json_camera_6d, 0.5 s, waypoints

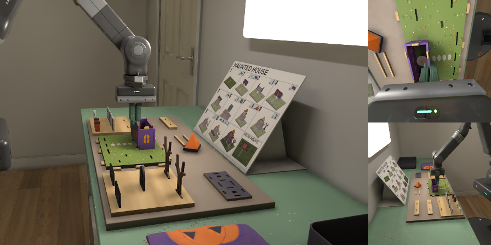R -148 8 1030, -5 96 26, -95 4 -31, 3. Base. Camera 366, 4 -96 -26
{"arm": {"position": [-0.148, 0.008, 1.030], "rotation": [0.311, 0.261, -0.914, -0.949, 0.039, -0.312], "gripper": 0.003}, "base": [0.000, 0.000, 0.000]}

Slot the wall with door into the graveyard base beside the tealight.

{"arm": {"position": [-0.149, 0.019, 1.033], "rotation": [0.311, 0.261, -0.914, -0.949, 0.040, -0.312], "gripper": 0.000}, "base": [0.000, 0.000, 0.000]}
